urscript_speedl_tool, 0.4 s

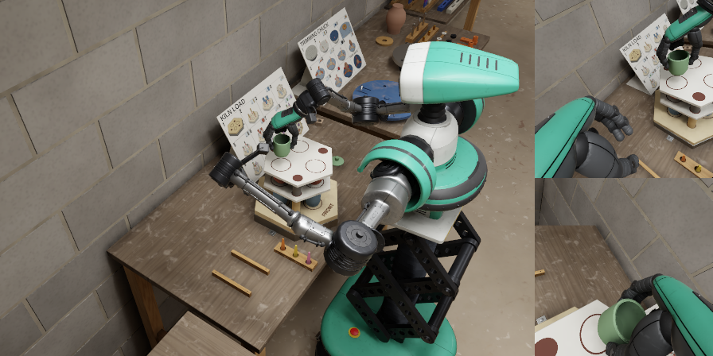R 37 1006 1224, 0 100 -1, -100 0 8, 48, tips 15 16 124, 24 78 126, 7 79 125, -10 42 56, -22 42 51. L -73 936 962, 32 94 13, 43 -2 -90, 25, tips 15 -27 125, 24 -67 125, 7 -67 125, -10 -40 66, -21 -40 59. Base. Camera 1322, -1 68 73, 100 1 0

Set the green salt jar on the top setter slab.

speedl(in_tool([-0.002, 0.000, 0.023, 0.00, 0.00, 0.00]), a=5) # right
rq_move(167) # right
set_thumb([0.000, 0.000, 0.000]) # right
set_index([0.000, 0.000, 0.000]) # right
set_middle([0.000, 0.000, 0.000]) # right
set_ring([0.000, 0.000, 0.000]) # right
set_little([0.000, 0.000, 0.000]) # right
speedl(in_tool([0.000, 0.000, 0.000, 0.00, 0.00, 0.00]), a=5) # left
rq_move(188) # left
set_thumb([0.000, 0.000, 0.000]) # left
set_index([0.000, 0.000, 0.000]) # left
set_middle([0.000, 0.000, 0.000]) # left
set_ring([0.000, 0.000, 0.000]) # left
set_little([0.000, 0.000, 0.000]) # left
set_base([0.000, 0.000, 0.000])
